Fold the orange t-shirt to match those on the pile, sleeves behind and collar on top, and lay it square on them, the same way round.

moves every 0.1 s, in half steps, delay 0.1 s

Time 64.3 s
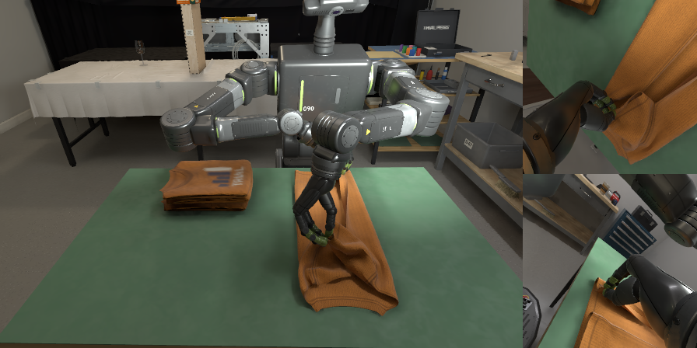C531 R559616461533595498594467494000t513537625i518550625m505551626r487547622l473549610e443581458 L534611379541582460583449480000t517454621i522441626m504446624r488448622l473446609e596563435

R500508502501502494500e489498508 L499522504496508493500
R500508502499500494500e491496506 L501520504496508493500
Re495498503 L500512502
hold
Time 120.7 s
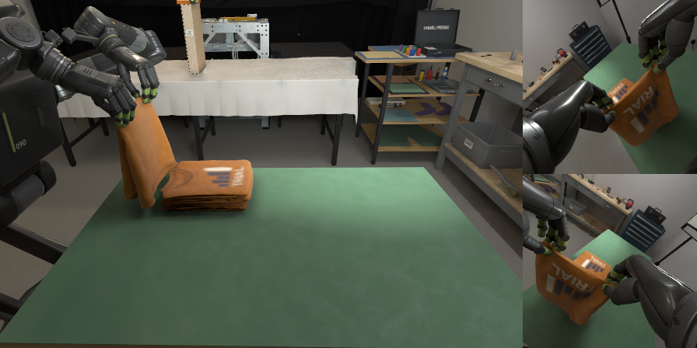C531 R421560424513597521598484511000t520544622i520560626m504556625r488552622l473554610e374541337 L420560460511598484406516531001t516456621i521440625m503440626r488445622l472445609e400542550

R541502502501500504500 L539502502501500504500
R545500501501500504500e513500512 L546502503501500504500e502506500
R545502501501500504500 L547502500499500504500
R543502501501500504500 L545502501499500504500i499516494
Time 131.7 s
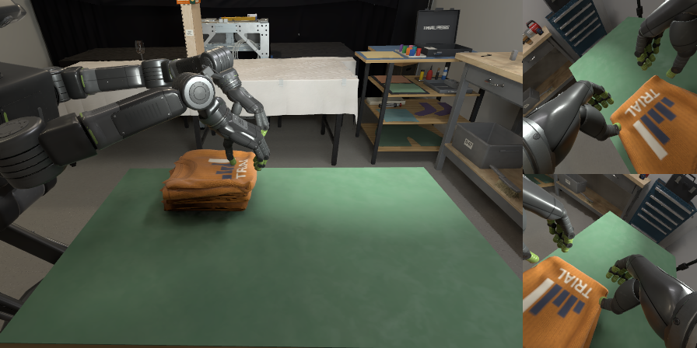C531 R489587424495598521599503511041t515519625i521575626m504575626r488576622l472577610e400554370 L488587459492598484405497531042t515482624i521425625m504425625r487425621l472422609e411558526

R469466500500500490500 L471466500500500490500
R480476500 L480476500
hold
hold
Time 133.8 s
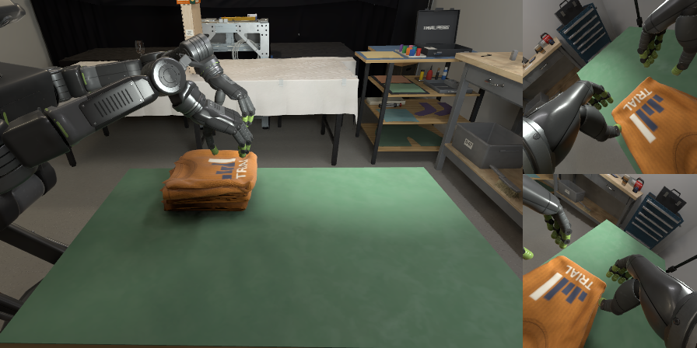C531 R479579422502598520599496511047t514516625i521578626m504578626r487578622l472581609e395551360 L479579461499599484405504530048t515484624i521422625m504422625r487421621l472419610e408554535

R461478490498498498500t500495500i500505500m500505500r500505500l501503500 L461478510502498498500t500505500i500495500m500495500r500496500l500496500
R459478488496498499500t500498500i500501500m500501500r500501500l500501500 L459478511t500502500i500498500m500498500r500498500l501498500
R459476488496498499500t500494500i500506500m500506500r500506500l501504500 L458476513504500499500t500506500i500495500m500495500r500494500l501495500
R456476487496498499500t500498500i500502500m500502500r500502500l500502500 L456476513504500499500t500502500i500498500m500498500r500498500l500498500
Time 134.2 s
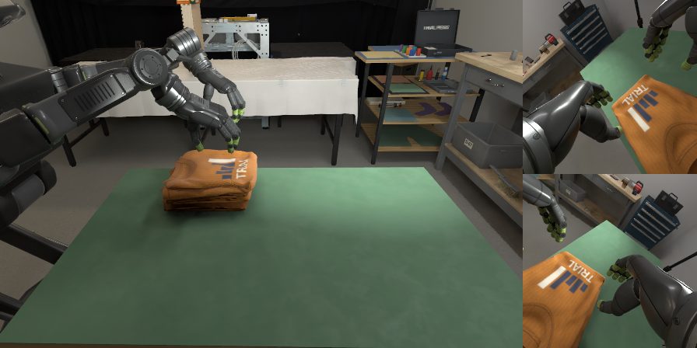C531 R471575420503598517599495513055t515512625i521582626m504582626r487582622l473584609e392549354 L471575463501599485404505529056t515488624i521418625m504418625r487418621l472415610e407553540

R454474487t500493500i500507500m500507500r500507500l500506500 L454474514504498497500t500507500i500493500m500493500r500493500l501498500
R452474488496498499500t500498500i500502500m500502500r500502500l500503500 L452474514t500502500i500498500m500498500r500499500l500499500
R452474488496498499500t500493500i500507500m500507500r500507500l500503499e477482476 L452474514504498499500t500507500i500494500m500494500r500494500l500494498e487482523
R452474486496498499500t500497500i500502500m500503500r500503500l500502499 L452474516504498499500t500502500i500499500m500498500r500498500l500497499e486480521
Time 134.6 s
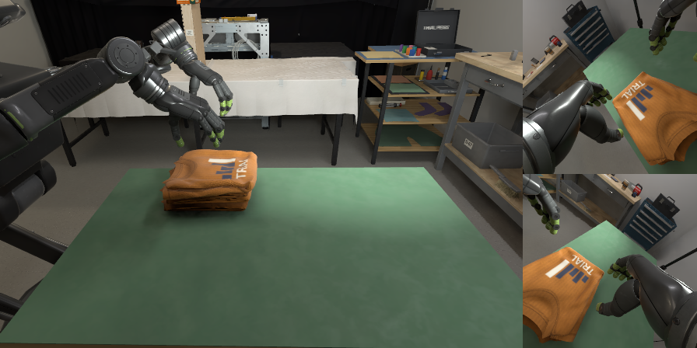C531 R462570417504599515599494514065t515507625i521587626m504587626r487588622l473589609e387547349 L462570466503599488404506528066t515493624i521413625m504412625r487412621l473411609e404551545

R452474486496498499500t500492500i500508500m500508500r500508500l500507497 L452474514t500507500i500493500m500493500r500493500l500493497e486484521
R452472488496498499500t500497500i500503500m500503500r500503500l499507498 L452474514502500498500t500502500i500498500m500498500r500498500l500497499
R452474488496498499500t500492500i500508500m500507500r500507500l499509497 L453476512504500497500t500507500i500493500m500493500r500493500l499493497
R454474487498498498500t500496500i500503500m500503500r500503500l499507497 L456474513504498499500t500502500i500498500m500498500r500498500l499497499
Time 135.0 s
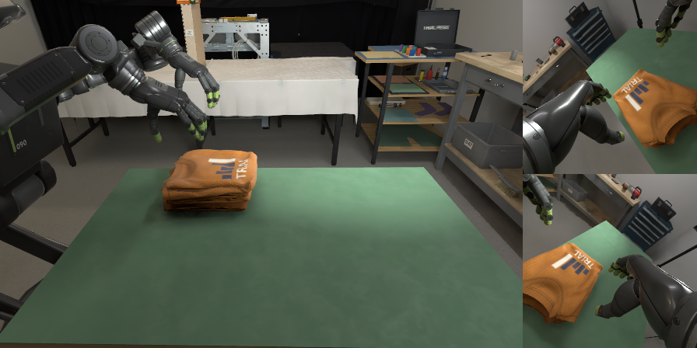C531 R453565414505599512599493515078t515500625i521594626m504594626r487594622l473592608e382543344 L453565469504599490404507527076t515499624i521408625m504407625r487407621l473407608e401547550

R457476489498498498500t500493500i500506500m500507500r500507500l500507497 L455476511502498500500t500507500i500493500m500493500r500493500l499493497
R461478488496498499500r500504500 L457478511502498500500t500503500i500498500m500498500r500497500l500497499
R463480489t500495499i500505499m500506499r500506500l499506497 L462480512t500507500i500494500m500493500r500493500l500494497
R463480491498498498500i500503499l499504498 L466478511504500497500t500503500i500498500m500497500r500497500l500498499
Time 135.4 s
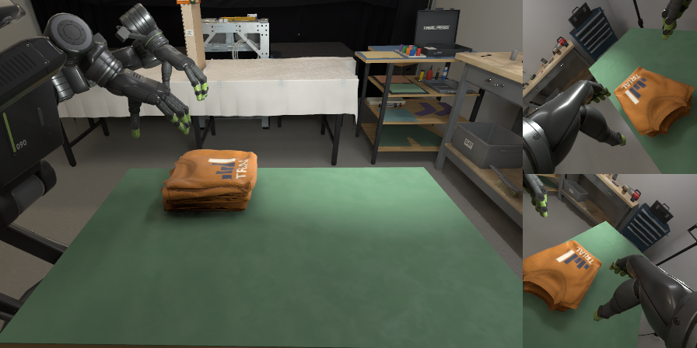C531 R445561411506599509598492517093t515493625i521601626m504601626r487601622l473599605e377542340 L444561471505599491404508526088t515505624i521402625m504402625r487401622l472401605e399544553

R468482492498500498500t500496499i500504499m500504500r500504500l499504498 L468480511t500506499i500495499m500494500r500494500l500495498
R470482492498500498500t501498499i500502499m500502500 L469484509t500502500i500498500m500498500r500498500l500498499
R474484493t501497499i500502499m500503500r500503500l500503499 L473486508502498500500t501503499i500496499m500496500r500496500l500497498
R478488494498498500500 L479488507
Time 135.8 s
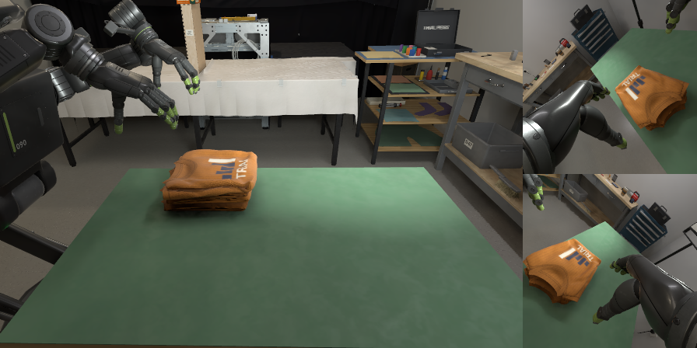C531 R438557409508599508598491517096t515489623i522604625m504605625r487606622l472603603e374540337 L438558473507600493404509526096t515510624i522396625m504396626r487396622l472398603e397542555

R487492497 L486492503
R494496499 L494496501t500501500
hold
hold
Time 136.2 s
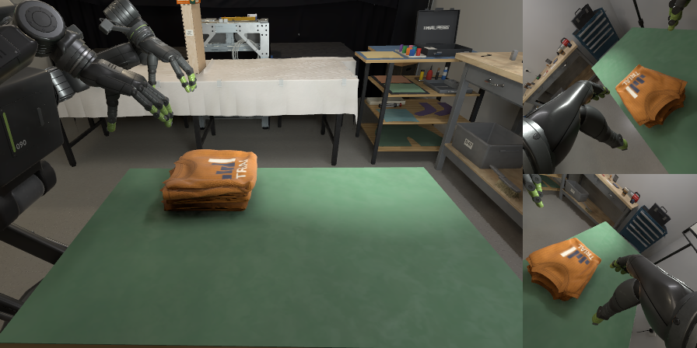C531 R436556409507599508598491518096t515488623i522605624m504606625r487607622l472603603e372540336 L436556474507600494404508525096t515512623i522395624m504394626r487393622l473398604e396541555

hold
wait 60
R502504500500502500500t499501501i499499501m500498500r500498500l500501500 L503506504500498500500t500499500i499501500m500501499r501501500l499498499
R508512498500504500500t499503501i499497501m500496500r500496500l500499501 L510512508498496500500t500497501i499503501m500502500r501503500l499500500
R513520495500504502500 L515520511498494502500t500494502m500501500e496510511
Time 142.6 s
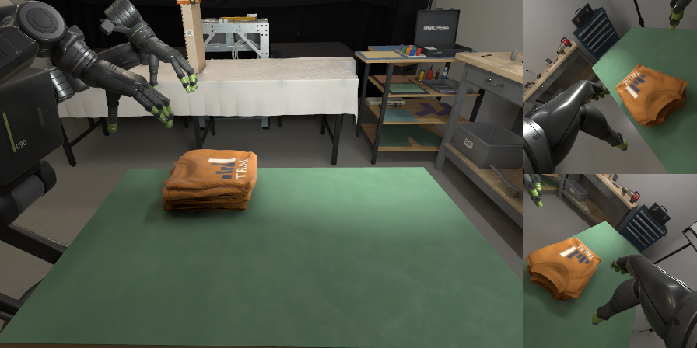C531 R437557408507599508598492517096t515489623i521605624m504605625r487606622l472604603e373540336 L437557474507600494403508525096t515512623i521396625m504395625r487394622l472398604e396541555

R515522495502506502500t500503501i500495501r500499500 L517522513498494502500t500488503i500506502m500503501r500505500l500502501
R515524495502506502500t500504501r500497500l500498501 L519526512498492502500t500498500i500503500m501500500
R515526495502506502500t500510502i500495501m500498500r500494500l500496502 L521528510496490503500t500494501i500503501m500502500r500505500l500501500
R517530494503506504500t500505500i500496500m500495500r500496500 L521532510496490503500t500503499i500497499r500502500l500501500
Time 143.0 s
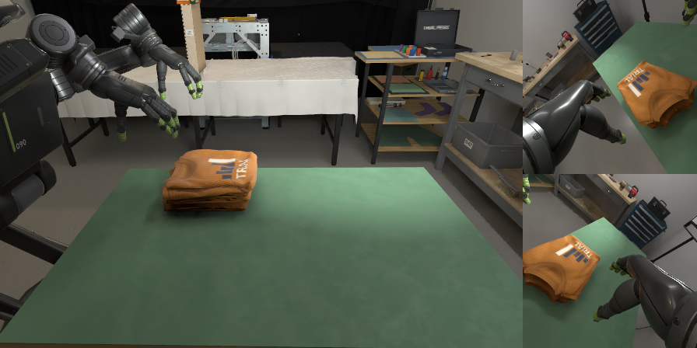C531 R440562407506599508599493513093t515493625i521600625m504603625r487602622l472600605e373542336 L441563476505600492402507520089t515504625i521402627m504397626r488399622l472402605e396544557

R517532494503508504500i500496500r500496500l500497502 L521534512498490500500t500498500i500501499m500507500r500505500l500502501
R517536494502508502500t500500499i500497500m500495500r500496500l500498501 L521536512498490502500t500499499i500505499m500505500r500505500
R518538496502510502500t500503500i500496500m500495500l500496502 L523538512496488503500t500497499i500506499m500506500l499502501
R518540496503510504500t500504500i500496500m500495500r500496500l500498501 L521542510496488503500t500498499m500505500r500505500l500503501
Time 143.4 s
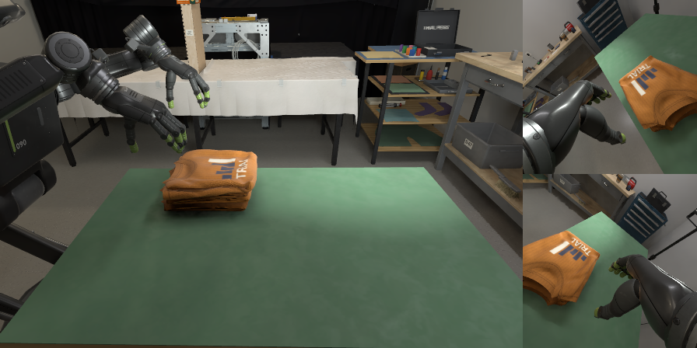C531 R444570406504599510600495508083t515498624i521595626m504597625r487596622l472595607e374545336 L445570478504600491401505512082t515502625i520407627m504402625r488405622l473405607e396548558

R516540497503510504500t500507500i500494500m500493500r500494500l500496501 L521544510496488503500t500496500i501505499m500507500r500505500l500504502
R514542497503508504500t500504500i500496500r500496500l500497501 L518544508496488503500t500494500i500503500m500505500r500505500l500503501
R512542498503510504500t500506500i500494500m500493500r500494500l500494501 L514544507496486503500t500491500i500506500m500506500r500505500l500506501e502516500
R510542498503510504500i500497500l500493501 L511546504496486503500t500495500m500505500r500505500l500505501e502516500
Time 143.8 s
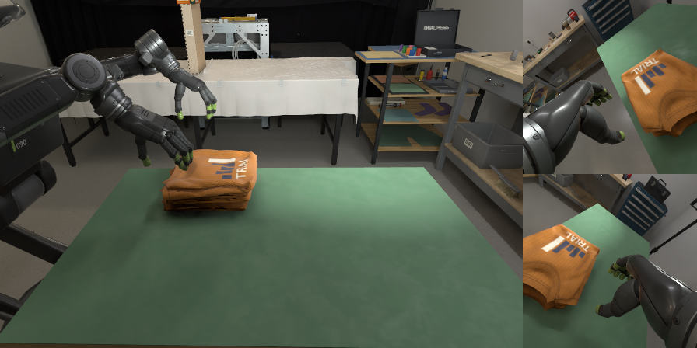C531 R448579405502599512600498501070t515504625i521589626m504590625r487591622l472591608e376549337 L450580480502599488400503503072t515497624i521411626m504409625r488410622l473410609e397553558

R508542500502510502500t500506500i500494500m500495500r500494500l500493500 L507546505496488503500t500495500i500506500m500507500r500505500l500502500e502518500
R504544501502508502500t500503500m500495500l500495500e502510500 L505548503498490502500t500495500r500505500l499498499
R502542502502506502500t500503500m500495500r500496500l500498500e502512500 L502546502498490502500i500504500m500505500r500505500l499497498
R500540502t500504500i500496500m500495500r500495500 L500544498t500495500i500504500m500505500r500504500l499497498
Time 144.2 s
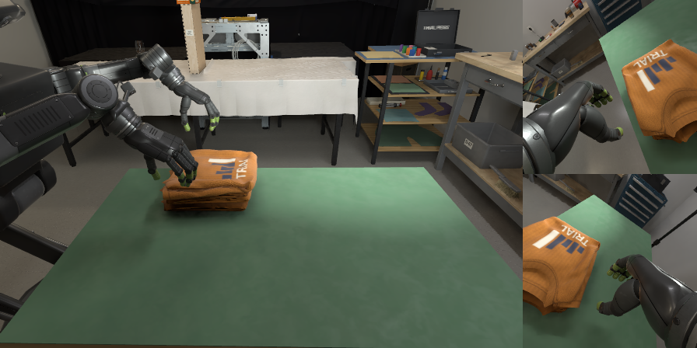C531 R450588405501599514600500494059t515509625i521583626m504583625r487585622l473582609e377552337 L452590481501599487400501495058t515490624i521417626m504416625r488417622l473418611e397557559

R498542502 L498544498t500495500i500503500m500502500l499501498
R499540504t500504500 L497542496t500486499i500507499m500504499
R499538504t500506500i500497500m500498500 L499540494t500498500i500502500m500501500l499497498
R497534507t500501500i501500500m501500500 L498538492t500502500i500499500l500499499
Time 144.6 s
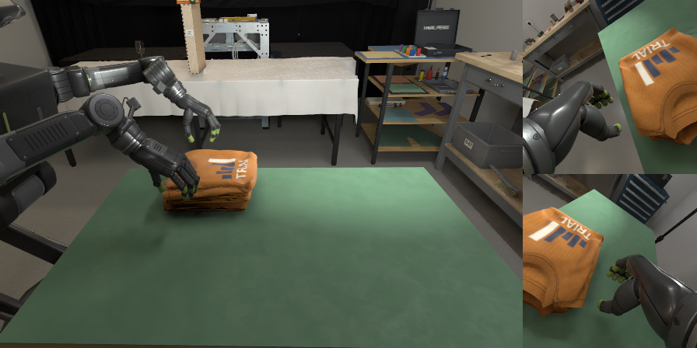C531 R450597406501599514600500494051t515513625i521579626m504579625r487580622l473582609e377556337 L452599480501599486400500493044t515481624i521423625m504421625r488420622l473419610e397561559

R497532507m500501500 L499534494
R497528507i500501500m500501500 L497530495
R497526507 L497528495
R497522507 L497526495
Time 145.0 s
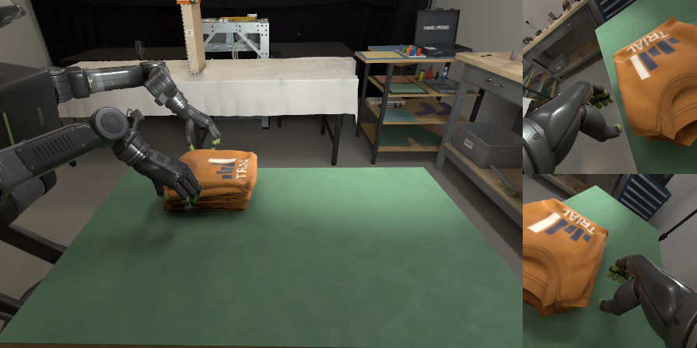C531 R450604407501599514600500494050t515514625i521579626m504580625r487580622l473582609e378559337 L452606479501599487400500493049t515485624i521421626m504420625r488420622l473418609e398565558

R497518507 L497520495
R497510505 L497510496
L498504498
hold
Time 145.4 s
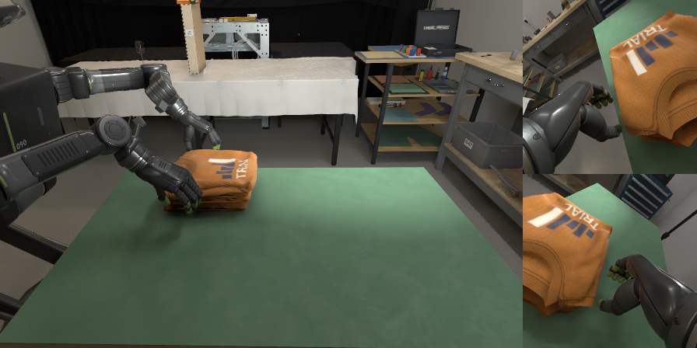C531 R450607408501599514600500494050t515514625i521579626m504580625r487580622l473582609e378561338 L452610478501599486400500493050t515485624i521421626m504420625r488420622l473418609e398568557

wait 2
R500498502 L500496498
R503498504 L501496496
R503498505 L503496493
R502496508 L503498493e505494493
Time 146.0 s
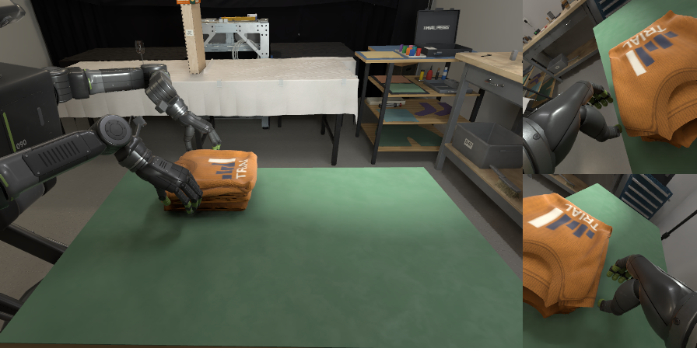C531 R450607409501599514600500494050t515514625i521579626m504580625r487580622l473582609e379561338 L452610477501599486400500493050t515485624i521421626m504420625r488420622l473418609e398568557

R502496508 L503498493
R502496508 L502496491
R500498510 L500496490
R501496512 L499494488
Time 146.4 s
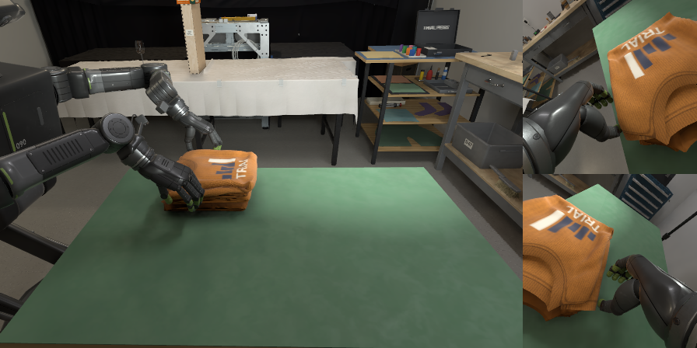C531 R451607410501599514600500494050t515514625i521579626m504580625r487580622l473582609e380560339 L453610476501599487400500493050t515485624i521421626m504420625r488420622l473418609e399567555

R501494512 L498494488
R501492512 L498492488
R499494513 L498492488
R499494513 L498492488
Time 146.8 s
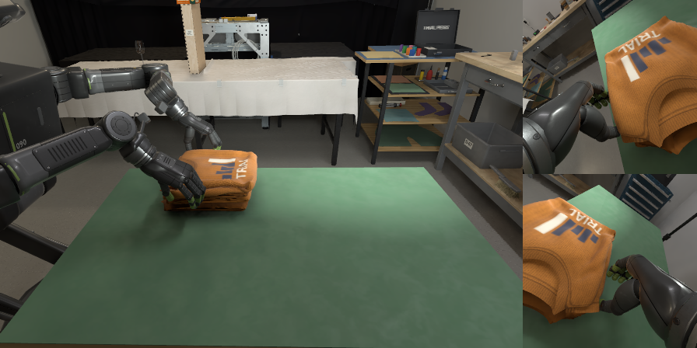C531 R451607412501599514600500494050t515514625i521579626m504580625r487580622l473582609e382560341 L453609473501599486400500493050t515485624i521421626m504420625r488420622l473418609e401567553

R498494511 L498492488
R498492511 L498492488
R496492511 L498492488
R498494511 L498492490
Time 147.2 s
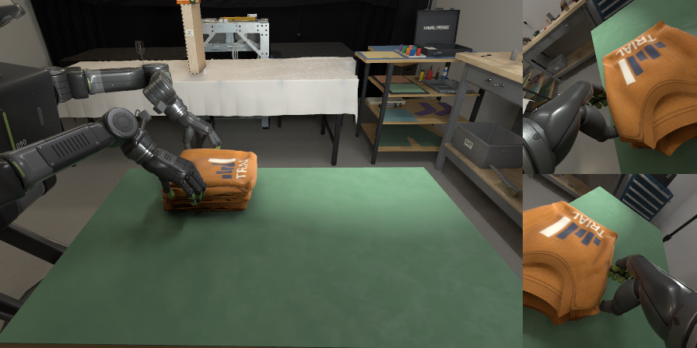C531 R451606415501599514600500494050t515514625i521579626m504580625r487580622l473582609e383560342 L453608471501599487400500493050t515485624i521421626m504420625r488420622l473418609e402566551

R498494509 L498492490
R499494506 L498492492
R497494507 L499492494
R497496507 L497494495t501501501
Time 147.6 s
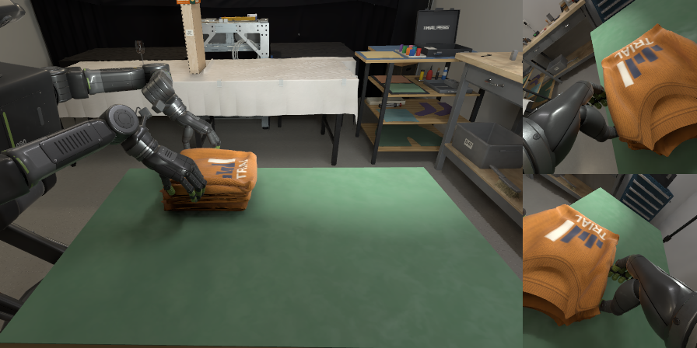C531 R451605416501599514600500494050t515514625i521579626m504580625r487580622l473582609e384559343 L453607469501599486400500493050t514485624i521421626m504420625r488420622l473418609e403566549

L497496496i501500500
hold
Lt501501500
hold
hold
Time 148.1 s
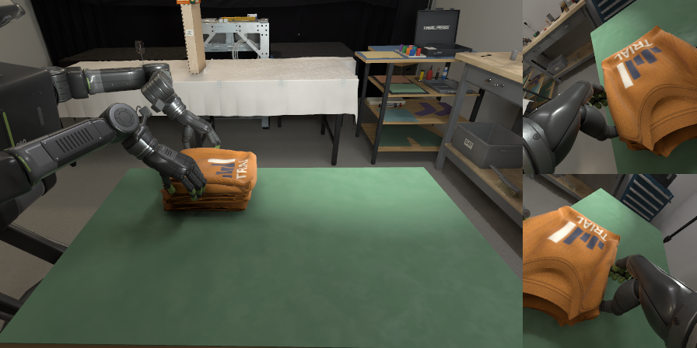C531 R451605417501599514600500494050t515514625i521579626m504580625r487580622l473582609e384559344 L453606468501599486400500493050t515486625i521421625m504420625r488420622l473418609e403565549

R498502500 L498502500
R498506498 L498504502
R498508498 L497508507
R499508496 L498508511
R499510494 L499508513
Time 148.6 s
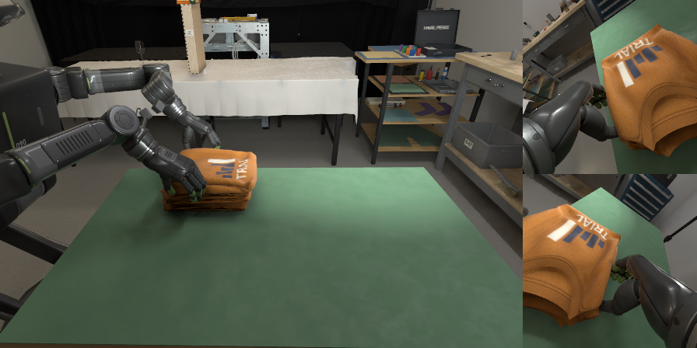C531 R451606417501599514600500494051t515514625i521579626m504580625r487580622l473582609e384560343 L453608469501599486400500493051t515486625i521421625m504420625r488420622l473418609e403566549

R498512488t500501500 L499504515t501500499
R496514482t499501500 L499504516
R497514478 L499502516t500499500
R497512476t497501500 L500500518
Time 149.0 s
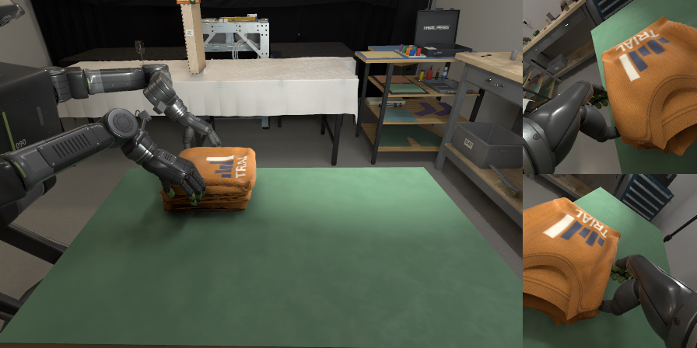C531 R451607415501599515600500494051t517514625i521579626m504580625r487580622l473582609e383560342 L452609472501599486400500493051t516486624i521421625m504420625r488420622l473418609e401567552

R497510476 L500498518
R498502480t498501500 L500498518e491492516
R498498480 L498496519
R498494482 L499492516
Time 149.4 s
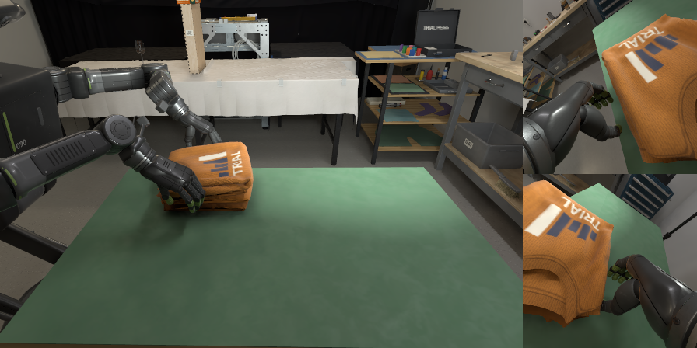C531 R451608410501599514600500494050t514515624i521579626m504580625r487580622l473582609e381561340 L453609476501599487400500493050t516486625i521421625m504420625r488420622l473418609e399567555

R497488484t501500500 L499490515
R497486486 L499488515
R498484488 L499486513
R498484490 L498484511
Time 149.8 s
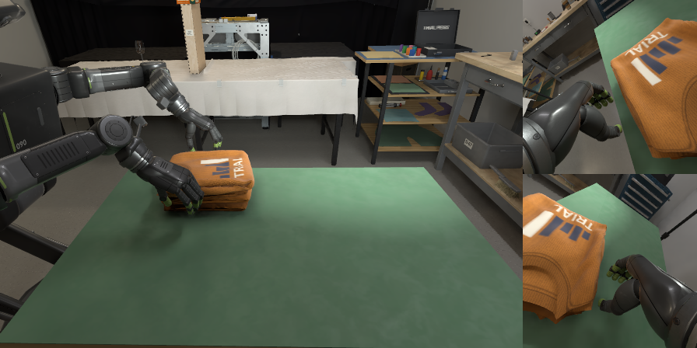C531 R451607407501599514600500494050t515515625i521579626m504580625r487580622l473582609e378561337 L453608479501599486400500493050t516485625i521421625m504420625r488420622l473418609e398566557

R498484490 L498486509
R498486492 L500488508
R499488494 L499488506
L499492504
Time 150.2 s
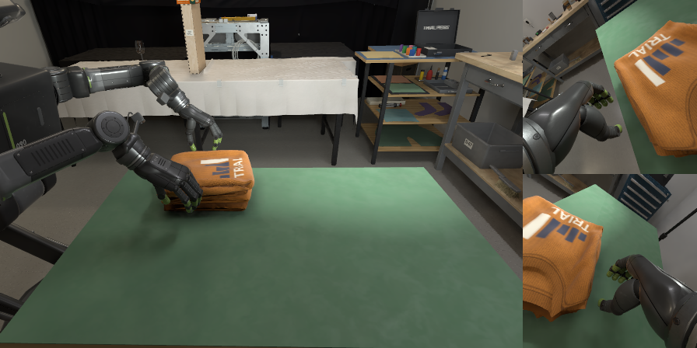C531 R451604405501599514600500494050t515515625i521579626m504580625r487580622l473582609e377560336 L453605480501599486400500493050t516485625i521421625m504420625r488420622l473418609e397565559

hold
hold
R498492498t500499500i500501500 L494488501500500498500t499501500i500499500m500499500r499499500l500499500
R497486496t500498500m500501500r500501500l500501500 L492478500501500496500t499503500i500497500m500498500r499498500l500497500
R495480495e495486497 L488470501503500493500
